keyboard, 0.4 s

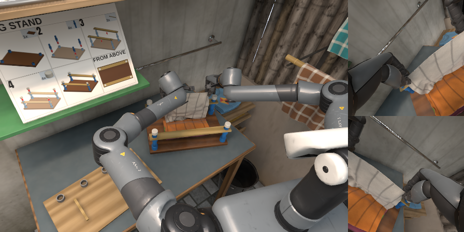R 215 704 860, -3 99 11, -25 -11 96, 0, tips 14 42 124, 24 51 125, 6 51 125, -13 48 120. L 21 706 821, -1 99 11, 13 11 -99, 0, tips 16 -39 124, 24 -50 125, 6 -48 125, -13 -48 121. Base. Camera 1730, 5 71 70, 100 -7 0

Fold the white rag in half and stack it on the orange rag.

R> d3 f8 s17 i1 L> d3 f8 s16 i1 e1
